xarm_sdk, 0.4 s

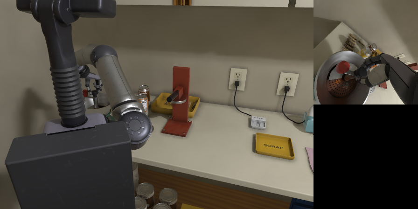R 611 -74 186, 0 0 -100, 51 -86 0, 24, tips 14 20 104, 20 57 105, 5 57 105, -8 34 53. Base. Camera -572 -48 671, 86 -25 -44, -29 -96 -2
arm.set_servo_cartesian([611.1, -73.7, 186.1, 179.9, 0.2, 30.4])
arm.set_gripper_position(258)
arm.move_thumb(13.6, 19.7, 104.5)
arm.move_index(20.1, 56.7, 105.1)
arm.move_middle(5.0, 56.8, 105.2)
arm.move_ring(-8.2, 34.1, 52.7)
base.move(0.0, 0.0, 0.0)

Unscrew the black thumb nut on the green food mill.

arm.set_servo_cartesian([610.4, -73.1, 186.4, 180.1, 0.2, 90.4])
arm.set_gripper_position(102)
arm.move_thumb(14.0, 40.2, 98.5)
arm.move_index(19.2, 49.2, 103.3)
arm.move_middle(4.9, 49.0, 102.7)
arm.move_ring(-8.2, 34.0, 50.8)
